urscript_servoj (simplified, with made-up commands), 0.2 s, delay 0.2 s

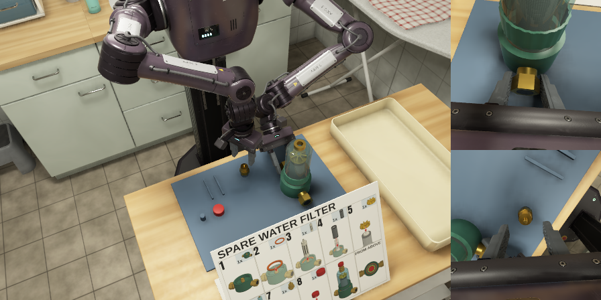R joints 107 18 -121 108 -62 8 55, 418 -56 100, 0 0 -100, -85 -52 0, 51. L joints 55 37 -113 113 34 -75 -104, 465 69 28, 77 1 -64, 2 -100 0, 40. Torso joints 759. Base. Camera 1099 -322 1046, -60 19 -78, 38 92 -7
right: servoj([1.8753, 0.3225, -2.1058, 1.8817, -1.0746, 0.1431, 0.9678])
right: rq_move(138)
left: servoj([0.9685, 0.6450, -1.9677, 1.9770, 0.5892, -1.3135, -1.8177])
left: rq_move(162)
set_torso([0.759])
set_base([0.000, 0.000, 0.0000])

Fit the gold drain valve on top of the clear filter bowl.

right: servoj([1.8596, 0.3170, -2.1124, 1.8719, -1.0682, 0.1315, 0.9682])
left: servoj([0.9693, 0.6439, -1.9685, 1.9770, 0.5907, -1.3109, -1.8164])
left: rq_move(181)
set_base([0.000, 0.000, 0.0001])
